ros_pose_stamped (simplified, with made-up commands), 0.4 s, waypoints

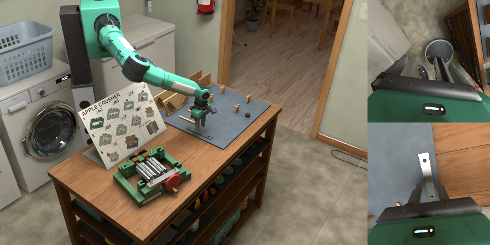R 480 -578 57, -1 0 -100, -77 -63 0, 40. L 352 279 429, -1 0 -100, 0 -100 0, 110. Base. Camera 69 -2018 1138, 18 80 -58, 98 -22 0
right_pose: {position: {x: 0.4803, y: -0.5781, z: 0.0567}, orientation: {x: -0.903, y: 0.429, z: 0.003, w: 0.001}}
right_gripper: {position: 0.0396}
left_pose: {position: {x: 0.3522, y: 0.2786, z: 0.4291}, orientation: {x: -1.000, y: 0.000, z: 0.003, w: 0.001}}
left_gripper: {position: 0.1100}
base: {forward: 0.0000, left: 0.0000, turn_left: 0.000}

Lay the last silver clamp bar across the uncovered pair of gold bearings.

right_pose: {position: {x: 0.4776, y: -0.5757, z: 0.0239}, orientation: {x: -0.905, y: 0.425, z: 0.000, w: 0.002}}
left_pose: {position: {x: 0.3520, y: 0.2785, z: 0.4292}, orientation: {x: -1.000, y: 0.000, z: 0.003, w: 0.001}}
